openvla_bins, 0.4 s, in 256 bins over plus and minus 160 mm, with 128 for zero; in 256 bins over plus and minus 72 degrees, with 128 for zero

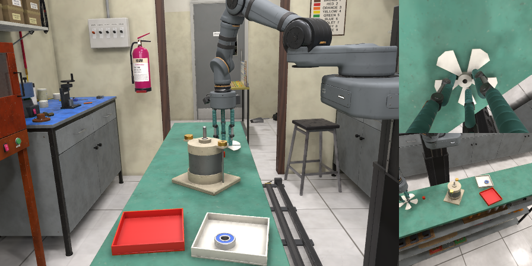R 97 33 1289, 4 97 24, 5 -24 97, 43. Base. Camera 1232, -3 -97 -24

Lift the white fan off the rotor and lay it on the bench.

127 125 127 128 128 128 85 128 128 128
